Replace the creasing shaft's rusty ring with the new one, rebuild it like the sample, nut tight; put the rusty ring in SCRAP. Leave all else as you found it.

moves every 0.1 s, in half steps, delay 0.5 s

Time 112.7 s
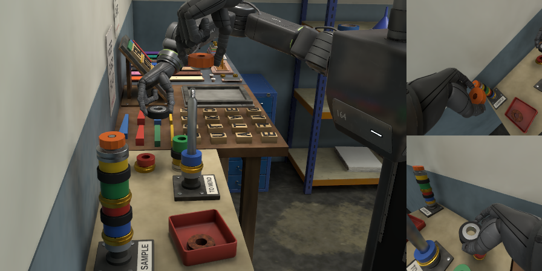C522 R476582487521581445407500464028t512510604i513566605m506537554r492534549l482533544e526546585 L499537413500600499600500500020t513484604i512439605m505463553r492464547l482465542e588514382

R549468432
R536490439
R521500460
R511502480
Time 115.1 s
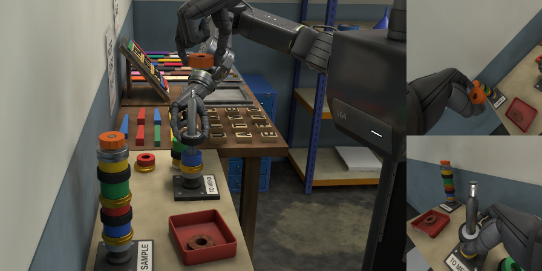C522 R495592468521581445407500464028t513510605i513566605m506537553r492535547l482535543e518543574 L499537413500600500600500500020t513484604i512439605m505463553r492464547l482465542e588514382

hold
hold
R501500502t500511499i500488499
R501498502t500499500i500499500
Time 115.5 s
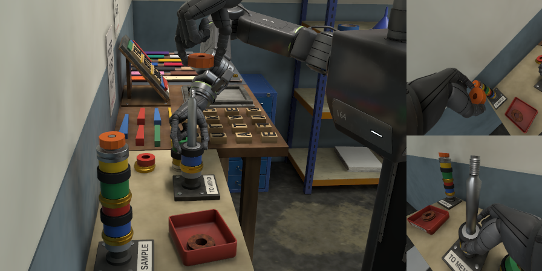C522 R495597468521581445407500464028t514511604i513566605m506537553r492535547l482535543e517546574 L499537413500600500600500500020t513484604i512439605m505463553r492464547l482465542e588514382

R500490508i500501500
R496480517t500498500i500501500
R481478541t500498500i500501500
R465484563t500497500i500502500e535496548
R439496577t500495500i500505500m500499504r500499503l500500501e536500546
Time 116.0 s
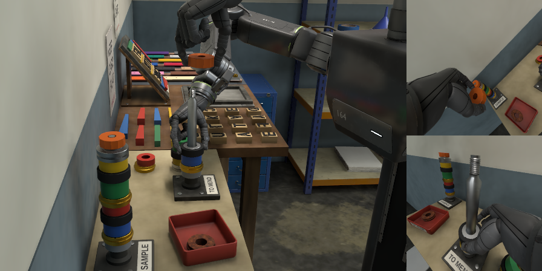C522 R495598468521581445407500464028t513511604i513566605m506537553r492535547l482535543e517546574 L499537413500600500600500500020t513484605i512440605m505463553r492464547l482465542e588514382

R416506577t500497500m500499506l500498505e528506536
R399512571t499498500m500499507r500498504l500499504e515518522
R394520566t499500500m500500505r500499505l500499502e503528511
R407540555m500500504l501499502e494532500
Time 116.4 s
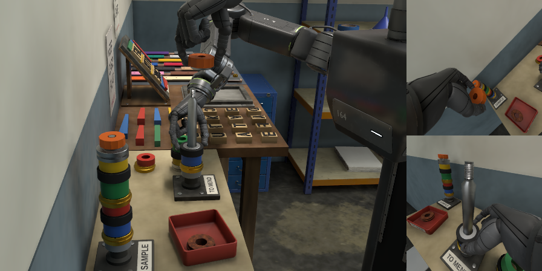C522 R494596470521581445407500464032t514508605i513569606m506537553r492535547l482535543e519546576 L499537413500600500600500500020t513484605i512440605m505463553r492464547l482465542e588514382

R427560543l501499503e486528490
R456572528l501499502
R478566513r500500501l500500502
R495544505
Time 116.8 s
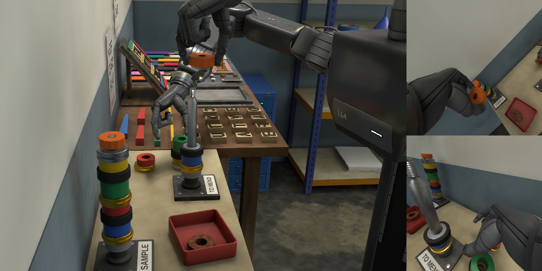C522 R481596483522581445407500464037t514505605i513573606m506536558r492534550l482533546e524547583 L499537413500600499600500500020t513484605i512440605m505463553r492464547l482465542e588514382

hold
hold
hold
hold
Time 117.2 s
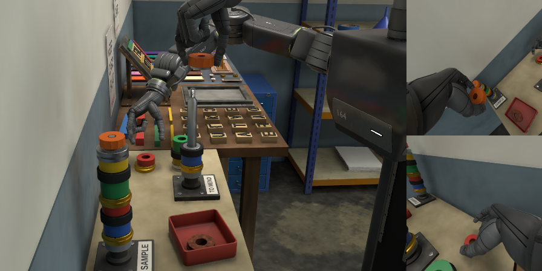C522 R468604491522581445407500463037t513505605i513574606m506536562r492533554l482532549e523552583 L499537413500600499600500500020t513484605i512440605m505463553r492464547l482465542e588514382

hold
hold
hold
R502498499
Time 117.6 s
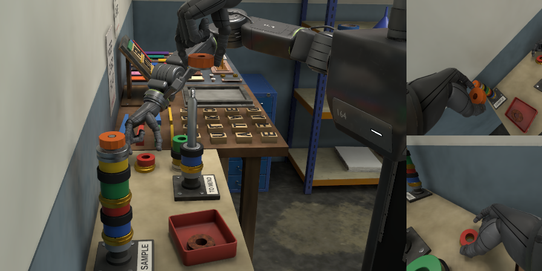C522 R466610492521581445407500464037t513505605i513574606m506536562r492533555l482533550e522554582 L499537413500600499600500500020t513484605i512440605m505463553r492464547l482465542e588514382

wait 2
R506514500t500504500i500496500
R510530501
R510536502t500504500
R508530502t500504500i500496500
Ri500496500
Rt500504500i500496500
Rt500504500i500495500
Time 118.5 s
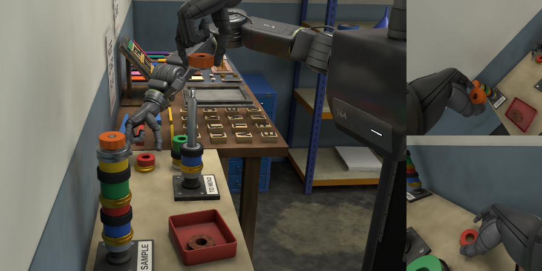C522 R466611492521581445407500464037t513505605i513573606m506536562r492533555l482533550e522554582 L499537413500600499600500500020t513484605i512440605m505463553r492464547l482465542e588514382

Rt500504500i500495500
Rt500504500i500498500
Rt500505499i500495499
Rt501513498i501487498m500500498r500501498l500501498
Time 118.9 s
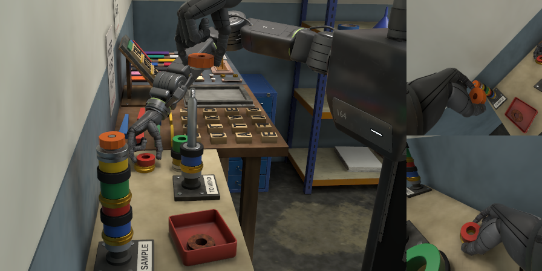C522 R467616492521581445407500464029t513510605i513568606m506536562r492533555l482533550e521555582 L499537413500600499600500500020t513484605i512440605m505463553r492464547l482465542e588514382

R504492499t501520496i502479495m500500497r500500497l501500498
R504472499t501521496i502479495
R509446496t501523495i502478494m500500497r500500498l501500498
R521418489t502523495m500500497r500500498
R534396482r500500498l500500498e515464512
R546384475m500500497r500500498l500500498 Lt501477494i503521494
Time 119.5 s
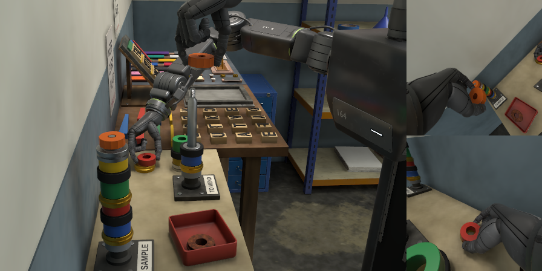C522 R468616492521581445407500464024t513513604i513564605m506536562r492533555l482533550e521555582 L499537413500600499600500500020t513484605i512440605m505463553r492464547l482465542e588514382

R551380472
R553382470m500500497r500500498l500500498
R553382470
R553382470e506458493
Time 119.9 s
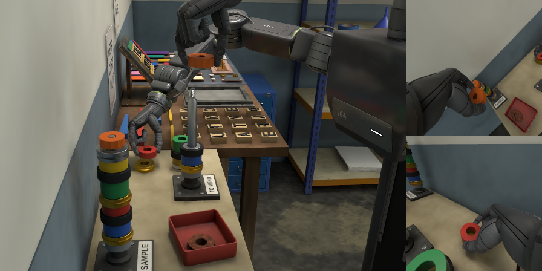C522 R469609491521581445407500464023t512514605i512563605m506536558r492534552l483533547e523554583 L499537413500600499600500500020t513484605i512440605m505463553r492464547l482465542e588514382

R553380470m500501499r499501499l500501499e506452491
R554380468e504448485
R554386466500500500500e501448480
R556406452e494446467
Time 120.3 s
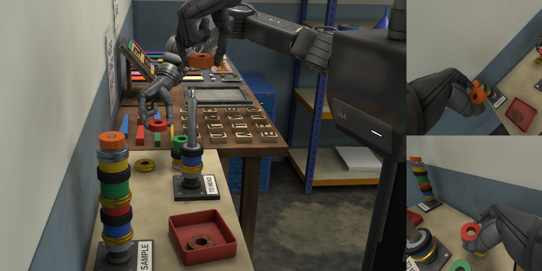C522 R476590487521581445407500464023t512514605i512563605m506536555r492533550l482533545e525547585 L499537413500600500600500500020t513484605i512439605m505463553r492464547l482465542e588514382

R553430437m500501500r500501499l500501499e487446455
R547464431e482454450
R534488439e481466452
R521500460
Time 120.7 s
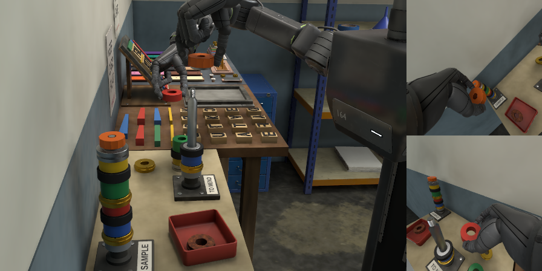C522 R484570482521581445407500464023t512514605i512563605m506537553r492534548l482534544e527540584 L499537413500600499600500500020t513484605i512439605m505463553r492464547l482465542e588514382

R511502480
hold
hold
hold
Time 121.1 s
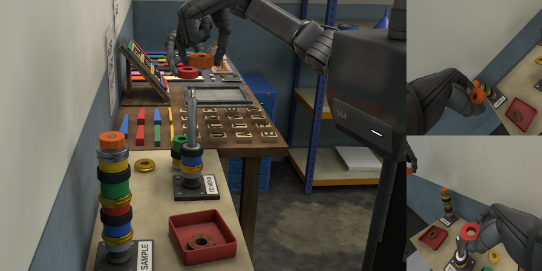C522 R493557473521581446407500464024t512514605i512563605m506538553r492535547l482535543e525531578 L499537413500600499600500500020t513484605i512439605m505463553r492464547l482465542e588514382

R502498500t501522494r500501500
R502510500
R500530502
R500554502
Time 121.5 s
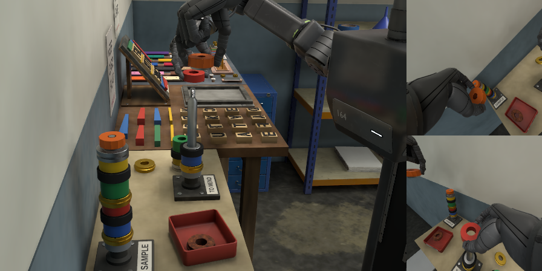C522 R495557468521581445407500464024t512514605i512563605m506538553r492535547l482535543e524529574 L499537413500600500600500500020t513484605i512439605m505463553r492464547l482465542e588514382

R500572502
R500588500
R502606500e484534500
R504614501e481538495
R503614503e481542495
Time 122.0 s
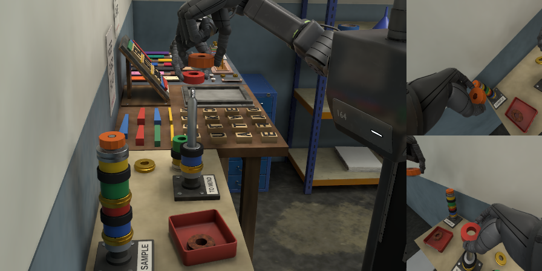C522 R495559468521581445407500464024t512514604i512563605m506538553r492536547l482535543e523529574 L499537413500600500600500500020t513484605i512439605m505463553r492464547l482465542e588514382

R503596503e481542493
R501574502e485534494
R501544502
R501522502
